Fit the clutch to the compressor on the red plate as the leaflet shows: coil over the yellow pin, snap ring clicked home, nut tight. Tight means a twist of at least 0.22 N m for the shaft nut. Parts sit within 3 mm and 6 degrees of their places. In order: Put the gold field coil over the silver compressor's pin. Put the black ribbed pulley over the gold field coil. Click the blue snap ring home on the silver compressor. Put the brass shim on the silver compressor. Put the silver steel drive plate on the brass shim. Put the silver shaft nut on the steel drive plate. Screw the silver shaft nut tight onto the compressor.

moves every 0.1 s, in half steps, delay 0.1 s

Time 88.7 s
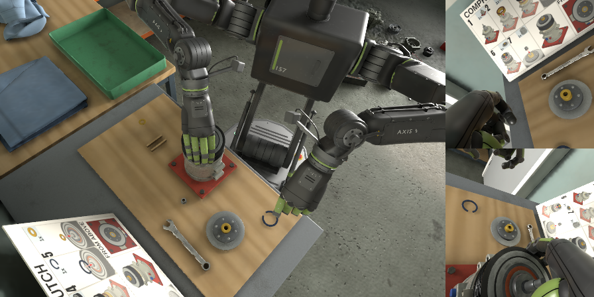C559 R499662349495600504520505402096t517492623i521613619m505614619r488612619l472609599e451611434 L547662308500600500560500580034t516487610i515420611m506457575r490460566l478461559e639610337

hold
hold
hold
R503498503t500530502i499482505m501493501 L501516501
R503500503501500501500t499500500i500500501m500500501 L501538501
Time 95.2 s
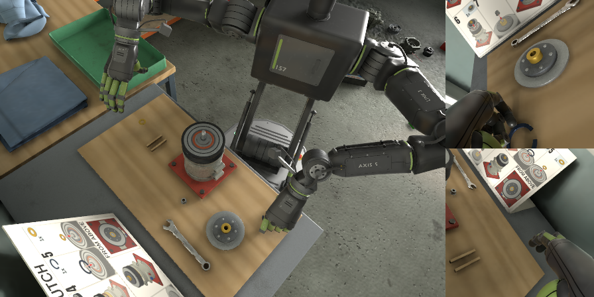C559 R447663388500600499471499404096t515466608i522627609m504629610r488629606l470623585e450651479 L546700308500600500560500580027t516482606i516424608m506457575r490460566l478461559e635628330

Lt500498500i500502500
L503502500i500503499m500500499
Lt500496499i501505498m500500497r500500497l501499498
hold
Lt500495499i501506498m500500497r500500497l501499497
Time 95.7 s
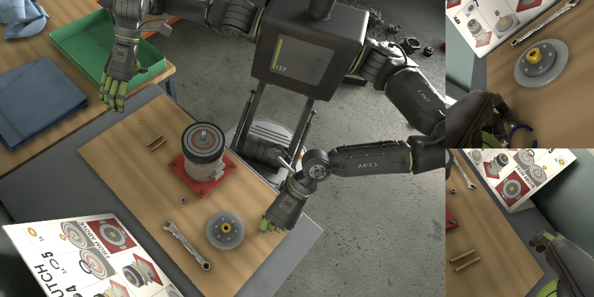C559 R447663388500600499471499404096t515466608i522627609m504629610r488629606l470623585e450651479 L546701308499600500560500580025t516481607i516426608m506457573r490460564l479461558e635628330

Lm500500497r500500497l501500498
Lm500500497l501500498
Lm500500497r500500497l500500498
hold
Lm500500497r500499497l500500498
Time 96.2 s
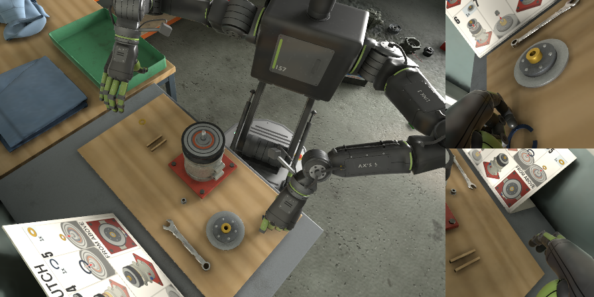C559 R447663388500600499471499404096t515466608i522627609m504629610r488629606l470623585e450651479 L546701308499600500560500580025t516481607i516426608m506456568r490460560l479460555e635628330

Rt500501501i499499502m500496502r500499500
Rt500506506i497493507m499469507r499485507l500496505 Lm500500497r500499497l500499498
Rt500514511i495485512m500433493r500443506l502468520
Rt501518513i495480513m502425471r502417477l507430510 Lm500499498r500499498l500499498
Rt500516510m503448462r502430459l509422478
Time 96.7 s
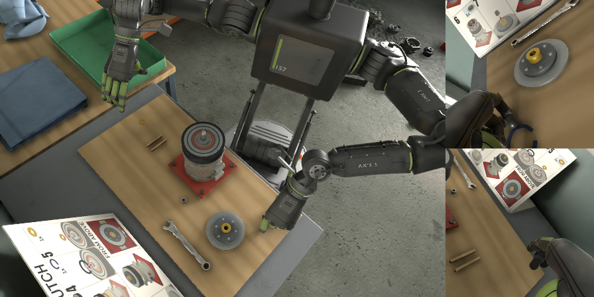C559 R447663388500600499471499404096t515474616i518618617m504580613r487593615l471606600e450651479 L546701308499600500560500580025t516481607i516426608m506456565r490459557l478459552e635628330

Rr503466455l506448457
Rl502483465 Lm500499499r499498499l500499499
Rm500498494l500499486
Rt500507501i500496501r500500497l501500494
Rt500516501i500488502 L501496501
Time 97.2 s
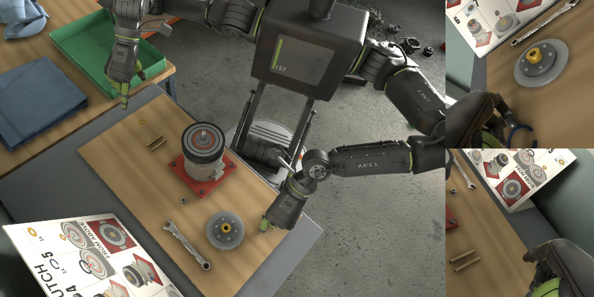C559 R447663388500600499471499404073t515488623i516606624m506544576r490540567l478539563e450651479 L546701308499600500560500580026t516481607i516426608m506455563r490457555l478458551e635628330

Rt500516499 L501488501
Rt499513494i499486495 L495470506500502500500
Rt500512488i499488491 L488454513500504500500
Rt500511485i500486483 L473438524500508500500
Rt501512488i501489487 L458428535500512500500e469460507
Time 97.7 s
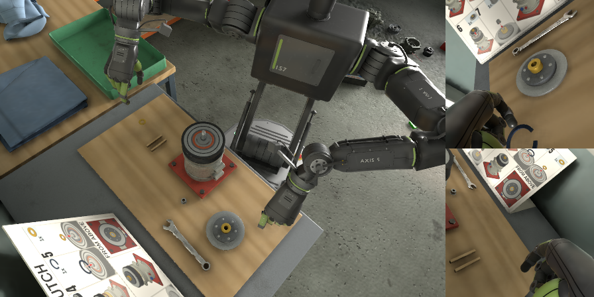C559 R447663388500600499471499404039t515511616i515585619m506544575r490540566l479539560e450651479 L544694310500600501562500579026t516481607i516426608m506455563r489457555l478458551e635625330

Rt501505493i502490491 L448420542500514500500e461452510
Rt501503497i501497497 L444418547500514500500e457454512
Rt501504499i501496499 L443418548500514500500e455458513
Rt500506499i500496499m500500499 L443418548500516500500e454462515
Rt500501500i500498500 L441418547500516500500e453464516
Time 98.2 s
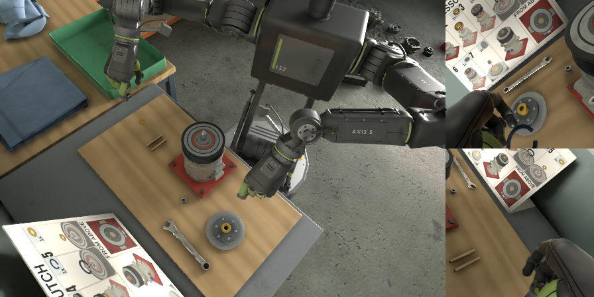C559 R447663388500600499471499404023t517520606i517573607m506544575r490540566l479539560e450651479 L529672322500600500571500570026t516481607i516426608m506455563r489457555l478458551e625614333

Rt500505499i501494498m500500499r500500499 L441418547500516503500e450466519
Rt500498501i500500501m500500501r500500501 L441420550500516503500
Rt500499500i500501501m500500501r500500501 L439426552500516500500
Rt500499500r500500501 L432440557500516500500
L426460560500516500500
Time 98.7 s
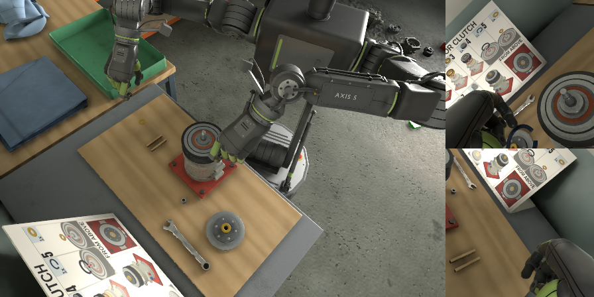C559 R447663388500600499471499404020t517522606i517570607m506544575r490540566l479539559e450651479 L514653334500600500580500559026t516481607i516426608m506455563r489457555l478458551e611605339

L436490553499514501500e436494523
L452522541500510503500e451504515
L477538520
L495538506
L503524500
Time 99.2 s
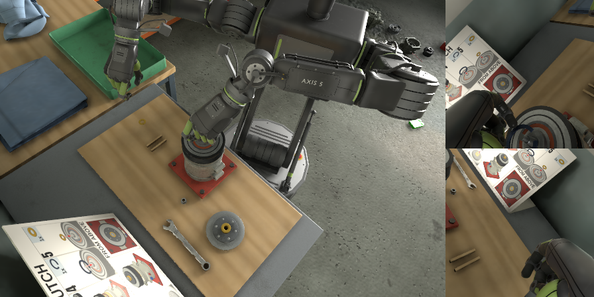C559 R447663388500600499471499404020t517523606i517571608m506544575r490540566l479539559e450651479 L499655347500600500586500551026t516481607i516426608m506455563r489457555l478458551e597605343

hold
hold
hold
hold
Lt500494498r500500501
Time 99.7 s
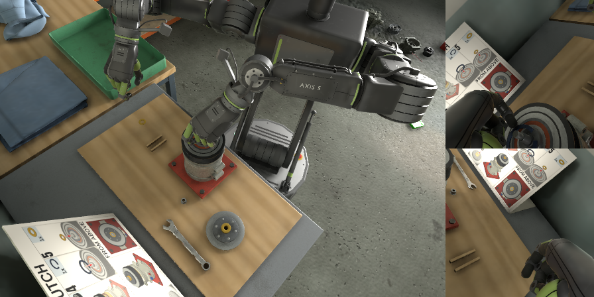C559 R447663388500600499471499404020t517523606i517571608m506544575r490540566l479539559e450651479 L499657347500600501586500551026t516481607i516426608m506455563r489457555l478458551e597606342

L500500503t501488496i502512496m500501501r500501502l501501501
L496502504499500499500t501481494i503518493
L493504505t501480493i503520491r500500501
L496506504t501480493r500499499
L500508503t501479492i504522491m500499499
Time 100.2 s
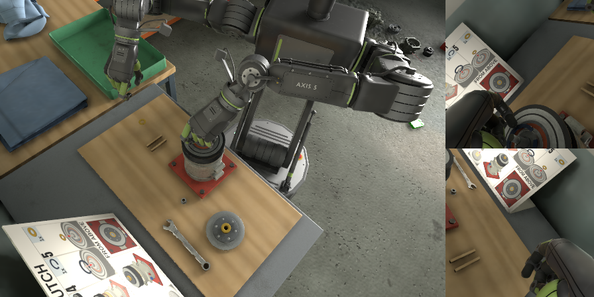C559 R447663388500600499471499404020t517523606i517571608m506544575r490540566l479539559e450651479 L498658347500600500586500551025t517480607i516426608m506456564r490458557l478459552e595606343

L503510500l500499499
L503510500
L503510500
L503512500
L501512499
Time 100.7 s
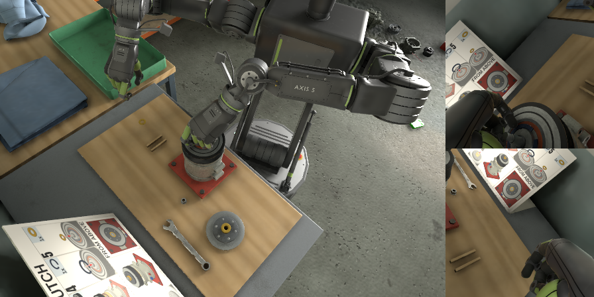C559 R447663388500600499471499404020t517523606i517571608m506544575r490540566l479539559e450651479 L498660347500600500586500551025t517480607i516426609m506455563r490457556l478458551e595607342

L501518499
L501522499
L501526499
L500500497500500500500
L500498497501500499500
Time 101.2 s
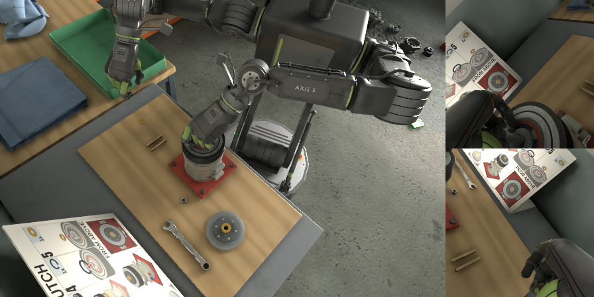C559 R447663388499600499471498404020t517523606i517571608m506544575r490540566l479539559e450651479 L498661348499600499586501551025t517480607i516426609m506455563r490457556l478458551e595608342

hold
hold
hold
hold
L501498499
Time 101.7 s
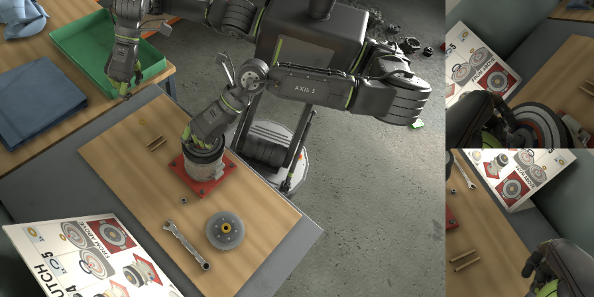C559 R447663388500600499471499404020t517523606i517571608m506544575r490540566l479539559e450651479 L498660347500600500586500551025t517481607i516426609m506455563r490457556l478458551e595608342

hold
hold
hold
L503498500
hold
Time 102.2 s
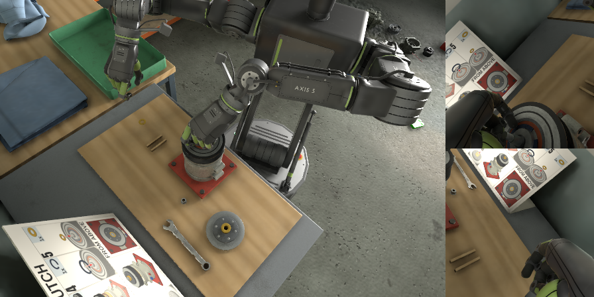C559 R447663388500600499471499404020t517523606i517571608m506544575r490540566l479539559e450651479 L498660347500600500586500551025t517480607i516426609m506455563r490457556l478458551e595608342

hold
hold
R503516500 L501498499t501481493i504520491
R503538500 Lt500491498i501510497
R503558500 L500500500499500499500t500501500i500499500
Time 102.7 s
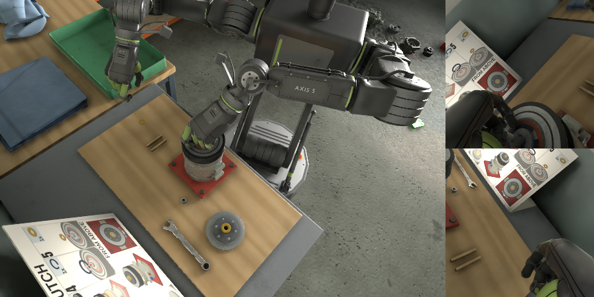C559 R447666388500600499471499404020t517523606i517571608m506544575r490540566l479539559e450652479 L498660347500600500586500551025t518481608i517426609m506455563r490457556l478458551e595608342

R500570500 Lt499503500i499497500
R500580500 Lt499504500i499495500
R501584501 L503496497t498508503i498491503m500501504r500501502l500501501
R501576501 L508486485t498505503i499494503m500500506r500502506l501502505
R501562501500502503500e509496519 L515478468500502500500m500500506r500501504l500502504
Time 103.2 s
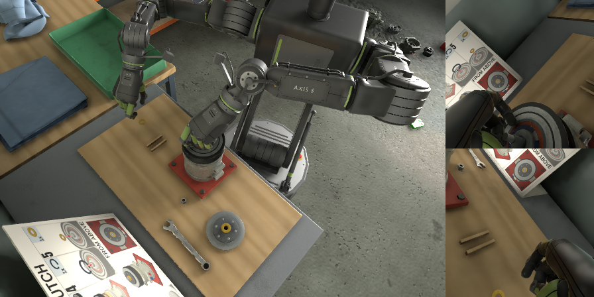C559 R447684387500600499471499404020t517523606i517571608m506544575r490540566l479539559e454658485 L498660347500600499586500551032t517485608i516422610m506455564r490457556l478458551e595608342

R501544501e505488513 L524482441t499500500m500500506r500502506l501502506
R501528501e503492508 L533494419t500499500i500501500m500501505r500501505
R501514501e503498506 L538506405500502500500i500501499m500501504r500502503l501501504
L538512402r500500502
L538514402500502500500r500500501
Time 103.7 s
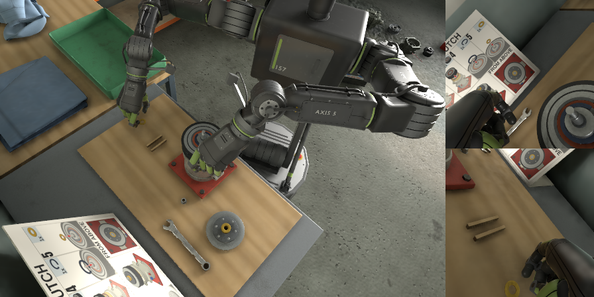C559 R447696388499600499471499404020t517523606i517571608m506544575r490540566l479539559e455656488 L504658330500600499587500549035t515487610i515419612m506456573r490460565l479461558e603611337

L539514403500502500500m500500501
L537512412500502500500
L532510423500502500500
L523506442
L515502462
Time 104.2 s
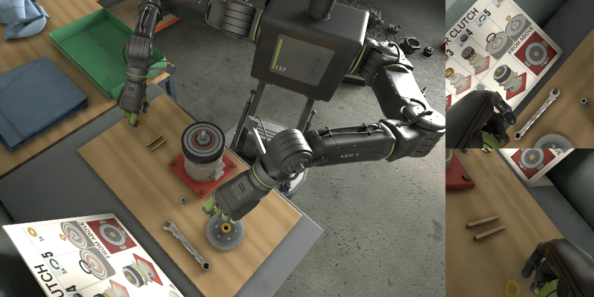C559 R447696387499600499471499404020t517523606i517571608m506544575r490540566l479539559e455656488 L513662305501600500588499547035t515487610i515419611m506456574r490460566l479461559e609621332

L510500483e500498500
hold
R503496500
hold
R503498500
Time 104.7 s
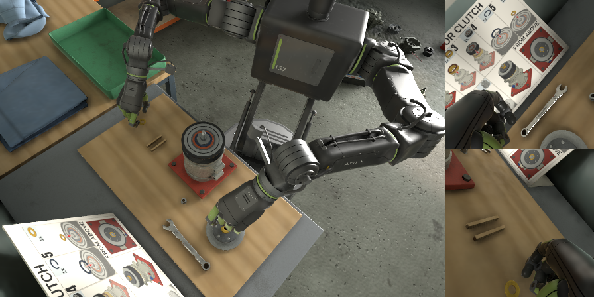C559 R447696387499600499471499404020t517523606i517571608m506544575r490540566l479539559e455656488 L515663300501600500588500547035t515487610i515419611m506456574r490460566l479461559e609621332

R501502499
R500506497
R498506496
R498508496
R501508499e499492501
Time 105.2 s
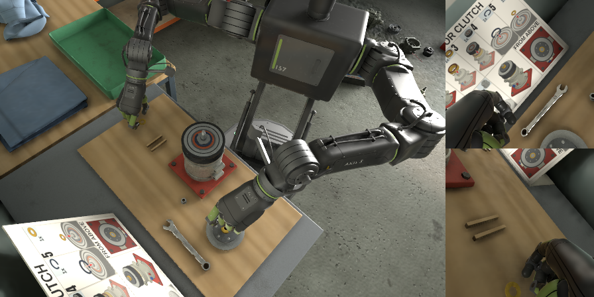C559 R446697387499600499471499404020t517523606i517571608m506544575r490540566l479539559e455655487 L515663300501600500588500547035t515487610i515419611m506456574r490460566l479461559e609621332

R501508501e499488501
R501508501
R503508500
R503508500499500501500
R501496501500500500500
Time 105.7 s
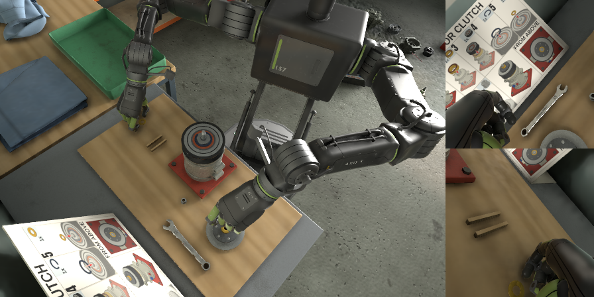C559 R446700386499600498471498404020t517523606i517571607m506544575r490540566l479539559e454654487 L515663300501600500588500547035t515487610i515419611m506456574r490460566l479461559e609621332

R503496503
hold
hold
hold
hold
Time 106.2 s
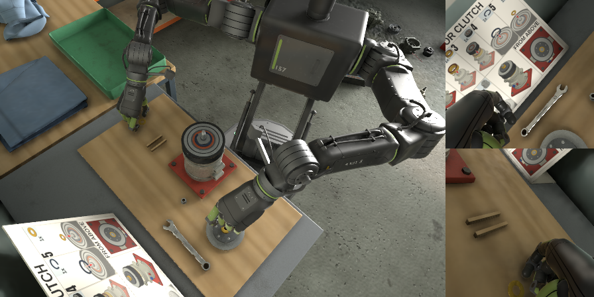C559 R446700386500600498471498404020t517523606i517571608m506544575r490540566l479539559e455653487 L515663300501600500588500547035t515487610i515419611m506456574r490460566l479461559e609621332

R506500500t500504500i500495500
R506502500t501505500
R506502500
Ri501495500
hold
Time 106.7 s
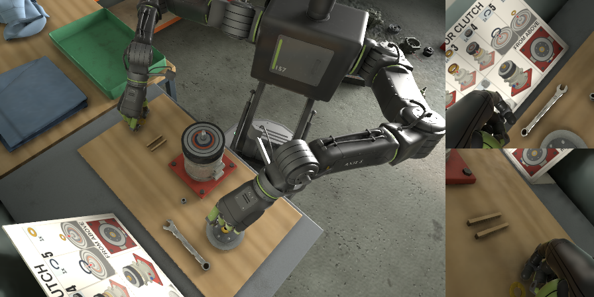C559 R447700386500600498471498404014t517527606i517568607m506544575r490540566l479539559e454653487 L515663300501600500588500547035t515487610i515419611m506456574r490460566l479461559e609621332

Rt500501501i501496501
Rt500502501i500496501
Rt500503501i500496501
Rt500504500i500495500
Rt500502500i500499500
